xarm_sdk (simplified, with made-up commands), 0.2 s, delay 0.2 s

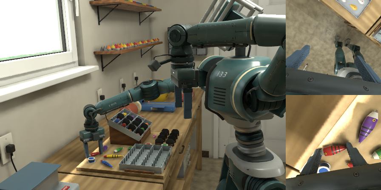R 637 -250 34, -1 1 -100, -87 -49 0, 61. L 314 274 375, 0 0 -100, 0 -100 0, 110. Base. Camera 489 1078 603, -7 -97 -22, -100 9 -5
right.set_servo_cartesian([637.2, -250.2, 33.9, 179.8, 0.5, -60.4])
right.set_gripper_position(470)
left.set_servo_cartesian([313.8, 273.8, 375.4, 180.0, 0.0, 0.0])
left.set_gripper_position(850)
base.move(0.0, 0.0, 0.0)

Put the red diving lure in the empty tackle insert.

right.set_servo_cartesian([630.6, -244.9, 68.0, 179.8, 0.5, -65.3])
right.set_gripper_position(395)
